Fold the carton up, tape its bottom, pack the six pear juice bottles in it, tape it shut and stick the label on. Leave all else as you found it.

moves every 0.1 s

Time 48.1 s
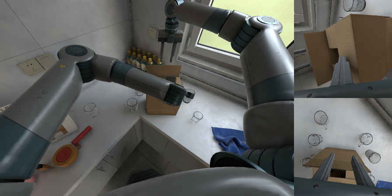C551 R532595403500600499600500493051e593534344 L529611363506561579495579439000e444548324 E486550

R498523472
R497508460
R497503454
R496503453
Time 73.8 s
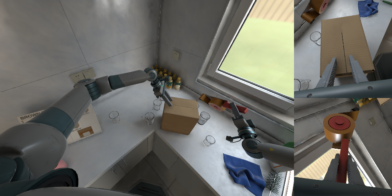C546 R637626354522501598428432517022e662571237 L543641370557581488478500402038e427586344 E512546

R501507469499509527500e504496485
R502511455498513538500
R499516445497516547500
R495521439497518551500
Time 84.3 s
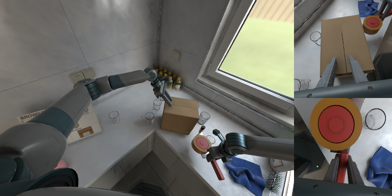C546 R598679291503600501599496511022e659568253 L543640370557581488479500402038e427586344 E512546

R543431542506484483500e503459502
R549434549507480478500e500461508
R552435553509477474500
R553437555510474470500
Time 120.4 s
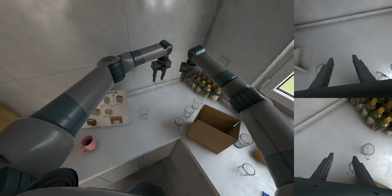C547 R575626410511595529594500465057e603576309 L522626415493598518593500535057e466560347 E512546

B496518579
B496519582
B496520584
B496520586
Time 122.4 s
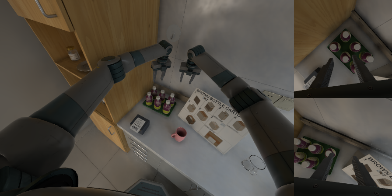C547 R575625410511595529594500465057e601576311 L522626416494598518594500535057e463560347 E512546

B500502511
hold
hold
hold
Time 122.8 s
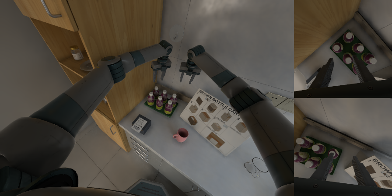C547 R575625410511595529594500465057e600576312 L522626416493598518594500535057e461560347 E512546

hold
hold
hold
R499500498 L498500498
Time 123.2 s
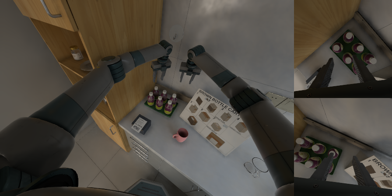C547 R575625410511595529594500465057e600576312 L522625416493598518594500535057e462560347 E512546

R500505498e495505502 L499505498e507507499
R500513498e495513502 L500513498e507515499
R500522499e495521502 L500522498e507523498
R499531499e495528502 L499531498e507530498
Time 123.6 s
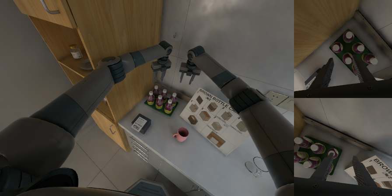C547 R575626410511595529594500465057e600576312 L522626416493598518594500535057e462559347 E512546

R499531499e495529502 L499531499e507531498
R499530499e496529502 L499530499e506530499
R499528499e496529502 L499528498e506530499
R499527498e496529502 L499528498e506531499
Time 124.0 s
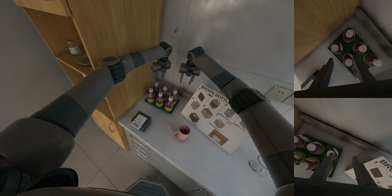C547 R575627410511595529594500465057e600576312 L522627416493598518594500535057e462560347 E512546

R499528498e496530502 L499529498e506532499
R499530498e495530502 L499530498e507532499
R500527499e495528502 L499527498e507529499
R500526499e495526502 L499525498e507528499
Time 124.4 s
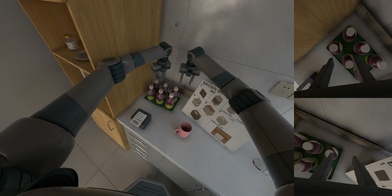C547 R575627410511595529594500465057e600576312 L522628416493598518594500535057e462560347 E512546

R500523499e496524502 L499523499e506526499
R499521498e496523503 L499521498e506525499
R499515498e496519503 L499515498e506520499
hold
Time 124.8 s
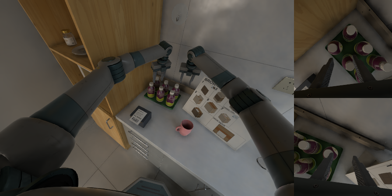C547 R575626410511595529594500465057e600576312 L522626416493598518594500535057e462560347 E512546

hold
hold
hold
hold
hold
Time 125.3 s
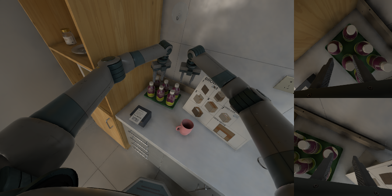C547 R575626410511595529594500465057e600576312 L522626416493598518594500535057e462560347 E512546

R487496506 L488496507
R475492513 L476492514
R465488519 L466489520
R464488519500501500500 L463489520500501500500
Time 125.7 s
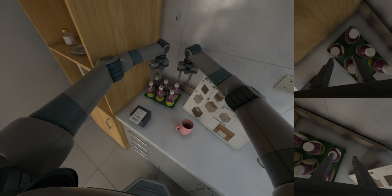C547 R570624413510595529594500465057e594574315 L517624419493598518594500535057e459559347 E512546

R473491514 L472492514
hold
L494497502
R500498499
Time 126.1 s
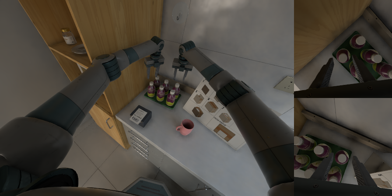C547 R564622417511595529594500465057e587571318 L511623423494598518594500535057e457558348 E512546

hold
hold
R499504498 L499504498
R499511498 L499511498
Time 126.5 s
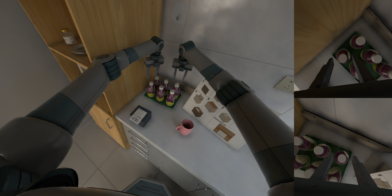C547 R563622417511595529594500465057e586571318 L510623423493598518594500535057e457558348 E512546

R500523498 L499523498
R500533498 L499533498
R499539498 L499540498
R499540497 L499540498
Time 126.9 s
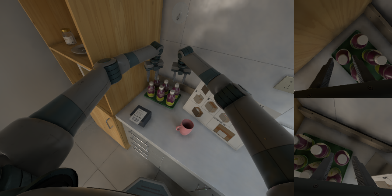C547 R563631417511595529593500465057e585576317 L510631423493598518594500535057e457563347 E512546

R499533498 L499534497
R500525497 L499524497
R500514498 L499514497
R500507498500500500460 L499506498500500500460
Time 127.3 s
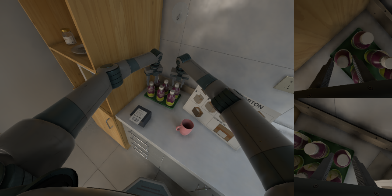C547 R563640417511595529594500465057e585581316 L510640423493598518594500535057e458569346 E512546

R499502498500500500460 L499502498500500500460e507499499
R499500498500500500460e496497502 L500500498500500500460
L500500498500500500490
L500500498500500500490
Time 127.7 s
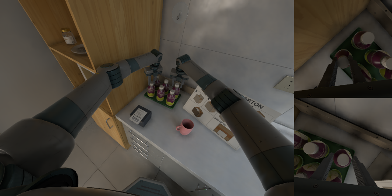C547 R563641417511595529594500465048e585580317 L510641423493598518594500535032e458568347 E512546

R500498499500500500460 L500500498500500500490
R501499498500500500490
R500499498500500500490
R500497498500500500490 L500498498
